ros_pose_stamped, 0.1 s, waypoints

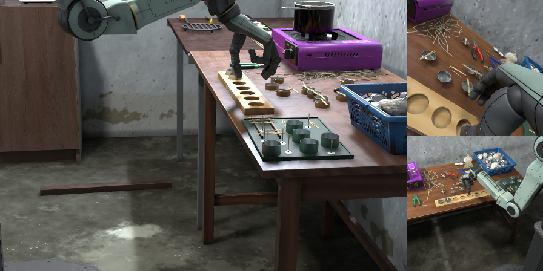R 619 137 72, 0 1 -100, 99 -11 0, 52, tips 19 21 149, 31 92 150, 8 91 150, -13 48 80. Camera 128 -1586 480, 19 93 -31, 98 -20 1
pose: {position: {x: 0.6189, y: 0.1370, z: 0.0719}, orientation: {x: -0.745, y: -0.667, z: -0.003, w: 0.003}}
gripper: {position: 0.0516}
thumb: {thumb_x: 0.0194, thumb_y: 0.0208, thumb_z: 0.1486}
index: {index_x: 0.0309, index_y: 0.0918, index_z: 0.1503}
middle: {middle_x: 0.0080, middle_y: 0.0913, middle_z: 0.1501}
ring: {ring_x: -0.0134, ring_y: 0.0483, ring_z: 0.0797}

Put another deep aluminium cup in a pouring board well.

pose: {position: {x: 0.6223, y: 0.0368, z: 0.0721}, orientation: {x: -0.766, y: -0.642, z: -0.001, w: 0.001}}
gripper: {position: 0.0519}
thumb: {thumb_x: 0.0194, thumb_y: 0.0209, thumb_z: 0.1486}
index: {index_x: 0.0309, index_y: 0.0922, index_z: 0.1496}
middle: {middle_x: 0.0079, middle_y: 0.0912, middle_z: 0.1500}
ring: {ring_x: -0.0135, ring_y: 0.0483, ring_z: 0.0789}
